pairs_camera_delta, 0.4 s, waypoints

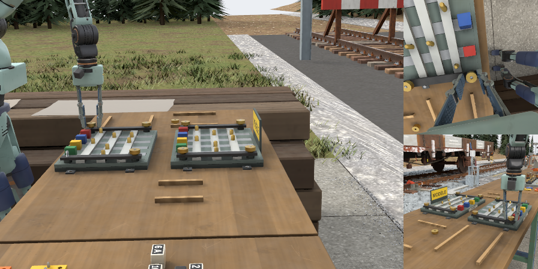R -368 -46 1816, 2 97 23, -99 5 -11, 37. Base. Camera 439, -2 -97 -24

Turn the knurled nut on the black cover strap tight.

position x=-1 y=+0 z=+0 rotation rx=-1.2 ry=-54.0 rz=-12.5 | base forward=+0 left=+0 turn_left=+0.0
